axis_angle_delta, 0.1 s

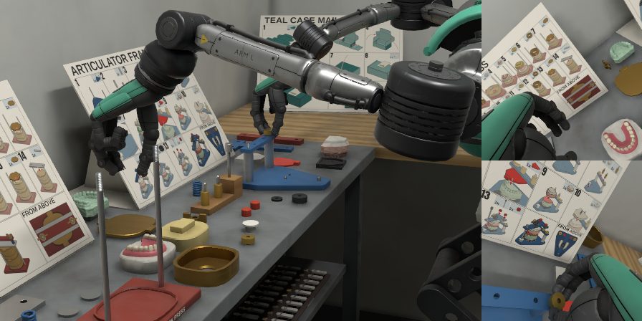R 525 -142 98, 1 0 -100, 90 -43 0, 15, tips 15 32 124, 23 62 125, 6 61 125, -10 43 56, -22 42 51. L 526 440 174, 0 0 -100, -100 1 0, 28, tips 15 -26 124, 23 -69 125, 6 -68 125, -10 -40 66, -21 -39 59. Base. Camera -33 1378 479, 37 -89 -27, -93 -38 -1

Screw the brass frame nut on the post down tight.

right position: 0.1 0.0 0.1; rotation: -0.02 -0.01 -1.00 27.0; gripper: 0.0; thumb: 0.3 0.9 -0.3; index: -0.1 -0.4 -0.1; middle: 0.0 -0.4 -0.2; ring: 0.0 0.0 0.0; little: 0.0 0.0 0.0
left position: 0.0 0.0 0.0; gripper: 2.8; thumb: -0.1 0.0 0.0; index: 0.0 0.0 0.0; middle: 0.0 0.0 0.0; ring: 0.0 0.0 -0.1; little: 0.0 0.0 -0.1
